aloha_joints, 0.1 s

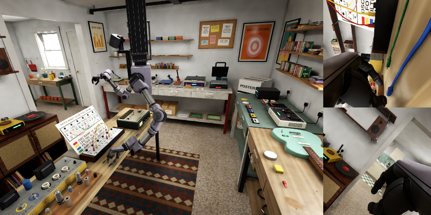R joints 28 17 124 -5 -89 16, 562 -394 1258, 44 -21 -87, 83 -27 49, 7, tips 15 31 124, 22 62 125, 5 44 74, -11 40 66, -27 38 60. L joints -42 38 84 -106 -33 107, 279 516 849, 41 68 -61, -91 27 -31, 9, tips 15 -29 125, 22 -63 126, 5 -44 74, -11 -40 66, -27 -38 60. Torso joints 724. Base. Camera -25 1498 1678, -10 -92 -38, -99 12 -3
[-0.731, 0.661, 1.462, -1.844, -0.571, 1.874, 0.10, 0.015, -0.029, 0.125, 0.022, -0.063, 0.126, 0.005, -0.044, 0.074, -0.011, -0.040, 0.066, -0.027, -0.038, 0.060, 0.481, 0.301, 2.159, -0.089, -1.548, 0.276, 0.07, 0.015, 0.031, 0.124, 0.022, 0.062, 0.125, 0.005, 0.044, 0.074, -0.011, 0.040, 0.066, -0.027, 0.038, 0.060, 0.724, 0.000, 0.000, 0.000]

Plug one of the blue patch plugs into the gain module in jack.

[-0.697, 0.633, 1.407, -1.924, -0.562, 1.933, 0.09, 0.014, -0.029, 0.124, 0.022, -0.064, 0.126, 0.005, -0.044, 0.074, -0.011, -0.041, 0.066, -0.027, -0.038, 0.059, 0.481, 0.301, 2.159, -0.088, -1.548, 0.276, 0.08, 0.015, 0.031, 0.124, 0.022, 0.062, 0.125, 0.005, 0.044, 0.074, -0.012, 0.040, 0.066, -0.027, 0.038, 0.060, 0.724, 0.000, 0.000, 0.000]
